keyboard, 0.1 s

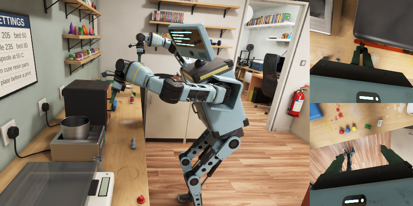R -121 214 1672, 0 100 0, -10 0 100, 110. L -218 352 1013, -31 95 -2, -9 0 100, 8. Camera 543, 2 33 95, 100 -7 0

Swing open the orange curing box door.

L> d4 w1 q1 x8
